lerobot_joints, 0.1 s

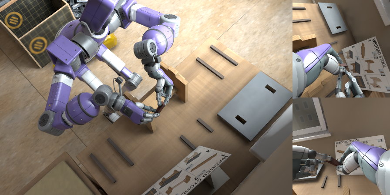R joints 114 64 -51 120 -126 63 -87, 607 -187 259, 48 59 -65, 87 -43 26, 3, tips 16 32 124, 17 56 126, 7 45 63, -10 44 55. L joints 134 4 -60 82 62 -94 158, 609 -142 285, 38 -80 -46, -45 -60 66, 0, tips 15 -36 124, 17 -57 125, 7 -44 68, -10 -40 61. Torso joints 245. Base. Camera 965 -508 1332, -36 29 -89, 79 61 -12
{"right_j1.pos": 114.4, "right_j2.pos": 64.3, "right_j3.pos": -51.0, "right_j4.pos": 120.2, "right_j5.pos": -126.1, "right_j6.pos": 63.1, "right_j7.pos": -86.5, "right_grip.pos": 4, "right_thumb_x.pos": 16.2, "right_thumb_y.pos": 31.6, "right_thumb_z.pos": 123.9, "right_index_x.pos": 16.9, "right_index_y.pos": 55.6, "right_index_z.pos": 125.6, "right_middle_x.pos": 6.7, "right_middle_y.pos": 44.7, "right_middle_z.pos": 63.0, "right_ring_x.pos": -9.9, "right_ring_y.pos": 43.6, "right_ring_z.pos": 55.4, "left_j1.pos": 134.3, "left_j2.pos": 3.9, "left_j3.pos": -60.0, "left_j4.pos": 82.0, "left_j5.pos": 61.6, "left_j6.pos": -94.5, "left_j7.pos": 157.7, "left_grip.pos": 0, "left_thumb_x.pos": 15.1, "left_thumb_y.pos": -36.5, "left_thumb_z.pos": 124.4, "left_index_x.pos": 17.4, "left_index_y.pos": -57.3, "left_index_z.pos": 125.4, "left_middle_x.pos": 6.5, "left_middle_y.pos": -43.7, "left_middle_z.pos": 68.2, "left_ring_x.pos": -9.9, "left_ring_y.pos": -40.4, "left_ring_z.pos": 60.6, "t1.pos": 244.7, "forward.pos": 0.0, "left.pos": 0.0, "turn_left.pos": 0.0}

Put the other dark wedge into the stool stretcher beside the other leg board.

{"right_j1.pos": 114.4, "right_j2.pos": 64.3, "right_j3.pos": -51.0, "right_j4.pos": 120.2, "right_j5.pos": -126.0, "right_j6.pos": 63.1, "right_j7.pos": -86.5, "right_grip.pos": 0, "right_thumb_x.pos": 18.2, "right_thumb_y.pos": 40.6, "right_thumb_z.pos": 122.0, "right_index_x.pos": 17.9, "right_index_y.pos": 47.6, "right_index_z.pos": 122.6, "right_middle_x.pos": 6.7, "right_middle_y.pos": 44.7, "right_middle_z.pos": 62.9, "right_ring_x.pos": -9.9, "right_ring_y.pos": 43.7, "right_ring_z.pos": 55.4, "left_j1.pos": 134.3, "left_j2.pos": 3.9, "left_j3.pos": -60.0, "left_j4.pos": 82.0, "left_j5.pos": 61.6, "left_j6.pos": -94.5, "left_j7.pos": 157.7, "left_grip.pos": 0, "left_thumb_x.pos": 17.2, "left_thumb_y.pos": -59.6, "left_thumb_z.pos": 115.3, "left_index_x.pos": 20.0, "left_index_y.pos": -35.8, "left_index_z.pos": 115.7, "left_middle_x.pos": 6.5, "left_middle_y.pos": -43.7, "left_middle_z.pos": 64.8, "left_ring_x.pos": -9.9, "left_ring_y.pos": -41.4, "left_ring_z.pos": 57.2, "t1.pos": 244.7, "forward.pos": 0.0, "left.pos": 0.0, "turn_left.pos": 0.0}
